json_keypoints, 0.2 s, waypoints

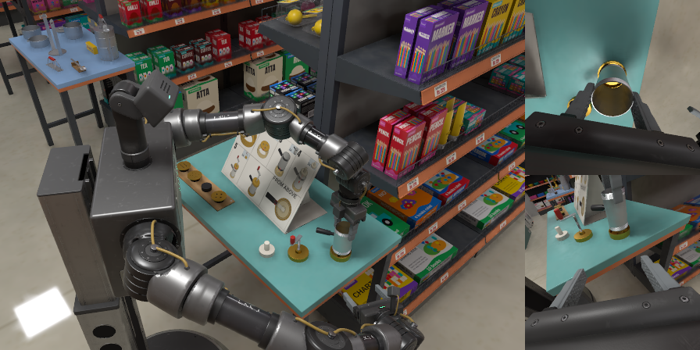R 608 -171 880, -10 93 -34, 99 11 0, 88. L 616 31 932, 0 0 -100, 34 -94 0, 58. Base. Camera 181 -906 1929, 15 77 -62, 98 -18 0
{"right": {"points": [619.6, -282.8, 920.8, 553.9, -176.3, 879.8, 661.7, -165.0, 879.8]}, "left": {"points": [615.6, 30.4, 1052.1, 628.8, -5.6, 932.0, 602.3, 67.3, 932.2]}, "base": [0.0, 0.0, 0.000]}

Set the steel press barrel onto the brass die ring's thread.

{"right": {"points": [619.2, -282.6, 921.1, 553.8, -175.9, 880.2, 661.6, -165.1, 879.4]}, "left": {"points": [615.9, 30.4, 1051.0, 627.0, -0.4, 930.9, 604.5, 61.9, 931.1]}, "base": [0.1, 0.0, 0.000]}
